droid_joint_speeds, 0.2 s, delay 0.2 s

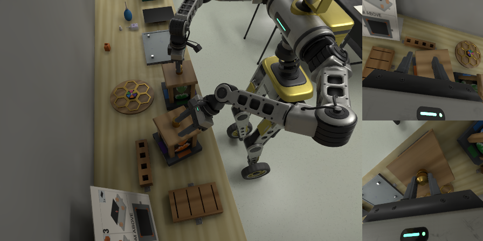R joints 85 24 -85 85 -95 92 -99, 486 -84 204, 0 0 -100, 34 94 0, 28. L joints 114 58 -124 114 -129 51 74, 547 260 257, 71 0 -71, 0 -100 0, 50. Torso joints 475. Base. Camera 623 686 972, -10 -53 -84, -98 19 -1

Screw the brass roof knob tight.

[-0.04, 0.00, 0.06, 0.01, -0.04, 0.03, 1.99, 0.77, 0.00, 0.00, 0.00, 0.00, 0.00, 0.00, 0.00, 0.54, 0.000, 0.000, 0.000, 0.00]
